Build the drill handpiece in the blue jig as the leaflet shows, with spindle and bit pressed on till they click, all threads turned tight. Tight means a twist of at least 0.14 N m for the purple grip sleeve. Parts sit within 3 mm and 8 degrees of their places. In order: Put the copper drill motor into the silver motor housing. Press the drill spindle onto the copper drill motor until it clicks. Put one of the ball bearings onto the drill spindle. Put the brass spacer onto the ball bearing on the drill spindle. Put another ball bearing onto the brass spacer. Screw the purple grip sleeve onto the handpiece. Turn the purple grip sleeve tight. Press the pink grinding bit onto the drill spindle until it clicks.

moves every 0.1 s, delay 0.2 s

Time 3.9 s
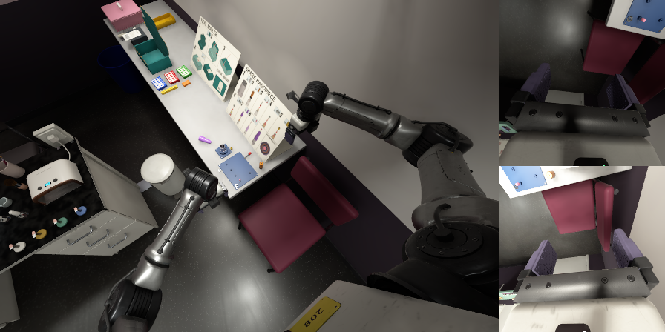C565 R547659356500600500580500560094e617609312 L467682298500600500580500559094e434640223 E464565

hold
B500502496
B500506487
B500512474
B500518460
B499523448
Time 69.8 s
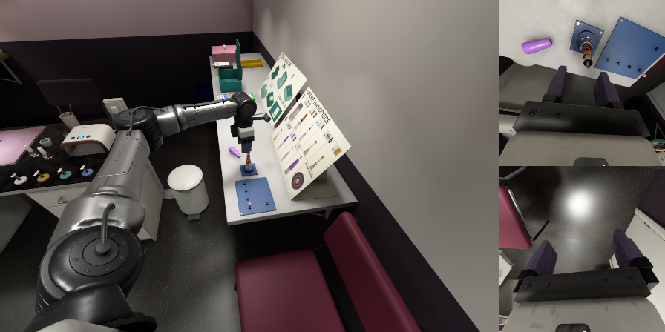C546 R614665165500600500543500410094e558616105 L496631409502600501544500410048e427582364 E565546

L484509532504444497500
L485515531505444498500
L485520529505444499500
L486524527505445500500
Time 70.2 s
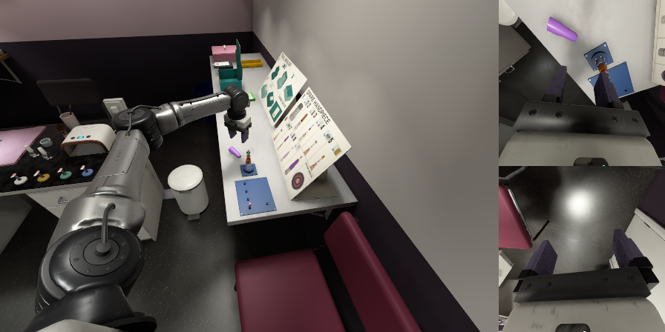C546 R614665165500600500543500410094e558616105 L489634422502600507594500466048e427583364 E565546

L487527523505446500500e514509502
L489528519505450501500
L492528514505456502500
L494529509503468502500
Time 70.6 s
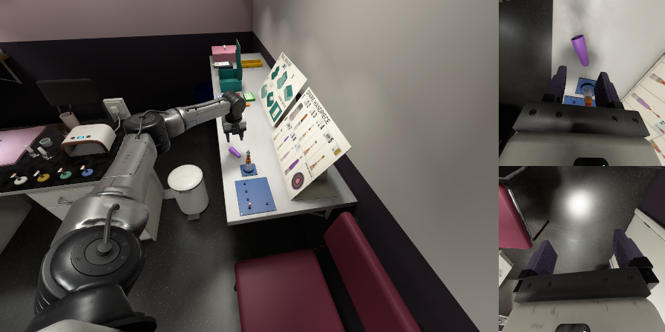C546 R614665165500600500543500410094e558616105 L483644432494599513592500540048e433587365 E565546

L496528505502482501500
L498523503501493501500
L500517501
L500510500500500500500
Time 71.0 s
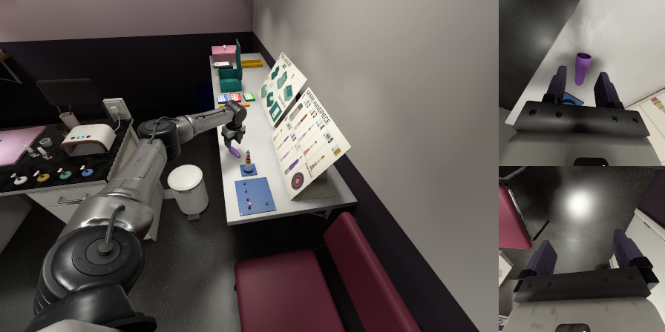C546 R614666165500600500543500410094e558617105 L482654434489599513575500566048e438592365 E565546

hold
hold
hold
L501507501
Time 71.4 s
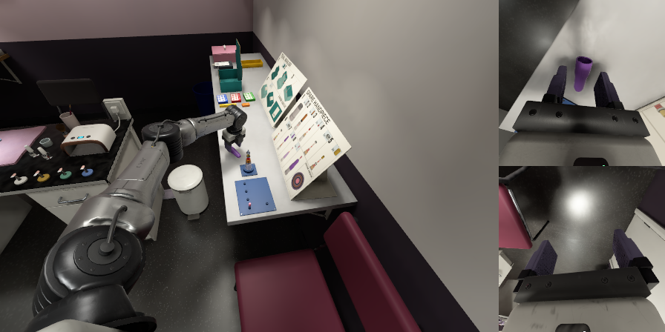C546 R614666165500600500543500410094e558617105 L482657435488598513575500566048e440594365 E565546

L501515501500499500500
L501520501
L500519500
L500515500
L499510500
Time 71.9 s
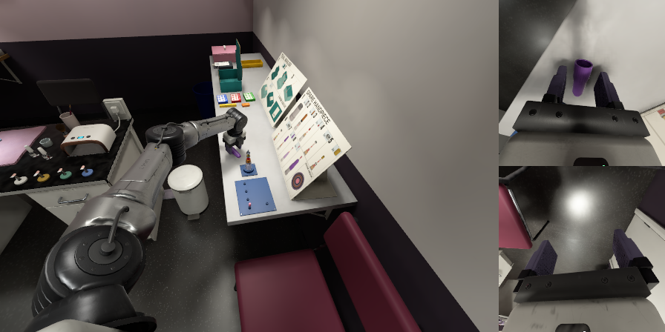C546 R614666165500600500543500410094e558617105 L482662435488599512574500567048e442597364 E565546

hold
hold
hold
L500500500500500500460
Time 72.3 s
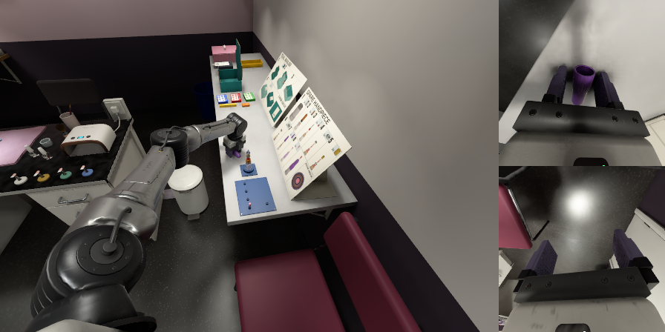C546 R614666165500600500543500410094e558617105 L482667435488599513574500567048e444599364 E565546

L500500500500500500460
L500500500500500500460
hold
L500500500500500500460
L500500500500500500465
hold
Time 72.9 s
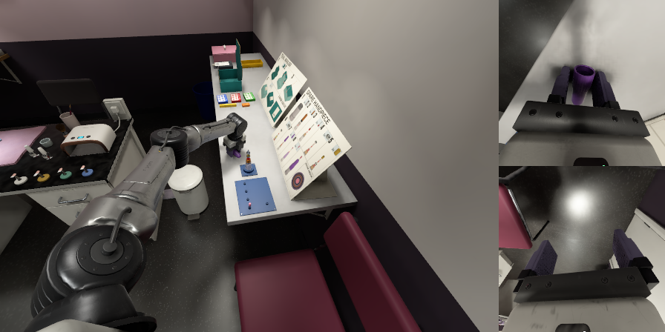C546 R614666165500600500543500410094e558617105 L482667435488598513574500567030e444599364 E565546

hold
L500495500
L500486500
L501472499
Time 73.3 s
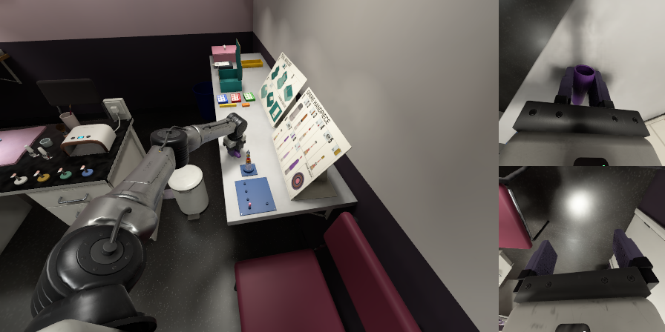C546 R614666165500600500543500410094e558617105 L482666435488598512574500567027e443599364 E565546

L503458497
L505452494502508503500
L507454490504523510500
L508462489506537517500
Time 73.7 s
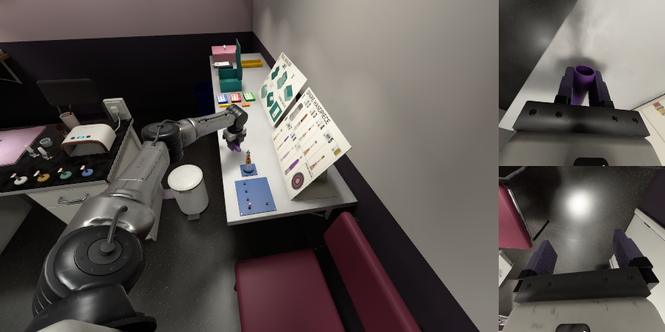C546 R614666165500600500543500410094e558617105 L483651434487598514577500564027e438592365 E565546

L507471490508546521500
L506478491508549524500
L507481492507550527500
L508482491506549529500
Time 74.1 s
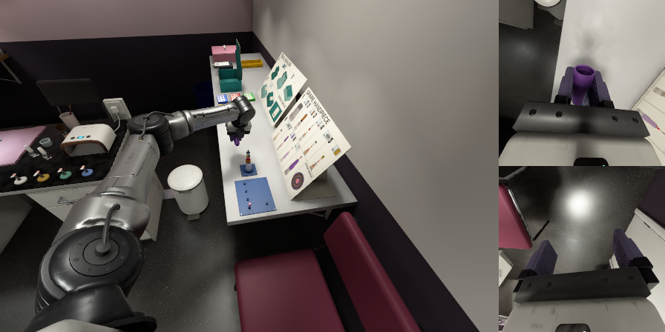C546 R614666165500600500543500410094e558617105 L486638429476590536597521511027e432587365 E565546

L510482490507548530500
L511483489507547531500
L511484489507546533500
L512485488508545534500
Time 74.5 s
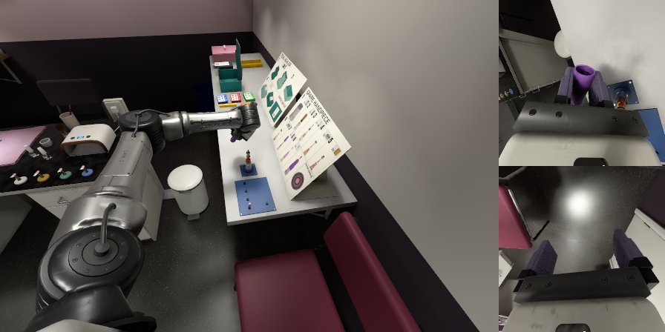C546 R614666165500600500543500410094e558617105 L490631425475574562567560456027e428584364 E565546

L513486487509544535500
L514487486511542536500
L515488485512541537500
L516489484514540538500
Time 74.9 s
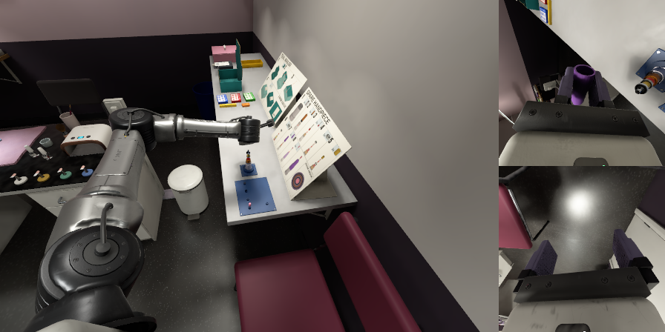C546 R614666165500600500543500410094e558617105 L495625420488555583496583444027e423582363 E565546

L516490483516540538500
L517492482518539538500
L517493481520537538500
L518496480523535537500
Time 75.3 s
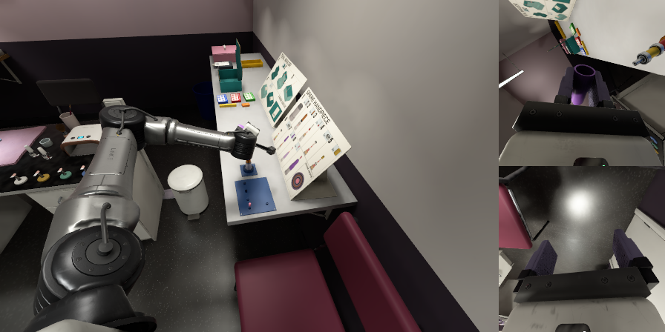C546 R614666165500600500543500410094e558617105 L502621413514535592430570484027e418579361 E565546

L518498480525534535500
L518504480525531532500
L516509480523526526500
L513515483518519518500
